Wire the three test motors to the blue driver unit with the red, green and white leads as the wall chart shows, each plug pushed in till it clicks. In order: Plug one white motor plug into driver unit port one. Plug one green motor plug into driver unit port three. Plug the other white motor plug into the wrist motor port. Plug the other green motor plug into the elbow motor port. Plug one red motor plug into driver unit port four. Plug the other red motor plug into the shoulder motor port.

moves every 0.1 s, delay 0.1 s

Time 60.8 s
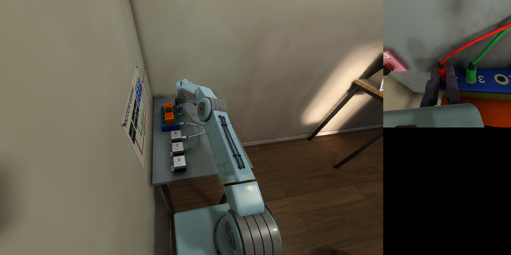C546 R483659445485598515517517403013e522592364

R490500498
R489500498
R489500498
hold
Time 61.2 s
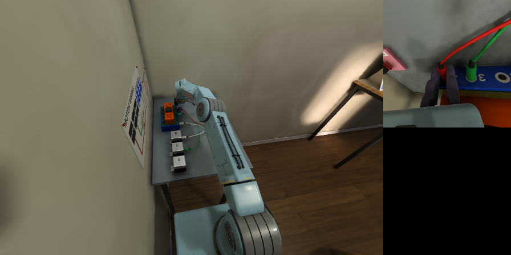C546 R481659444486598515517517403013e521592364

R498500499
R502500500
R503500500
hold
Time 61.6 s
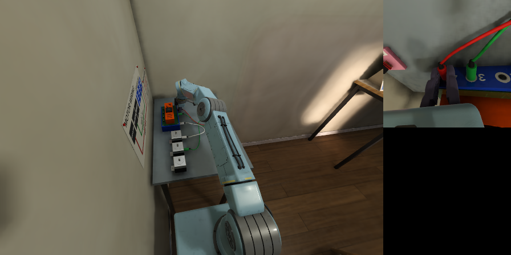C546 R482659444485598515517517403013e522592364

R502500500500500500500
hold
R502500500500500500513
hold
R503500500
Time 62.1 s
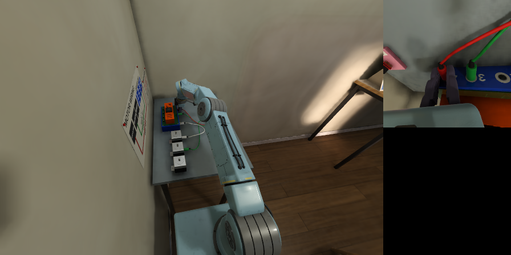C546 R482659444484598515517517403021e523592364

hold
R501497499500499500500
R503485493499493500500
R507474485498487500500
